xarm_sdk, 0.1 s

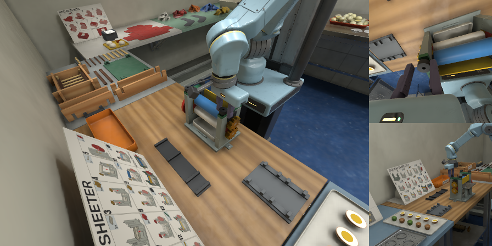R 489 187 198, -1 2 -100, -8 -100 -1, 34. Base. Camera 815 449 539, -41 -58 -70, -78 62 -6
arm.set_servo_cartesian([488.7, 186.5, 198.4, -179.2, 0.7, -4.4])
arm.set_gripper_position(405)
base.move(0.0, 0.0, 0.0)

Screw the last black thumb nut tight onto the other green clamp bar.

arm.set_servo_cartesian([493.6, 185.2, 198.4, -179.2, 0.7, 12.1])
base.move(0.0, 0.2, 0.0)
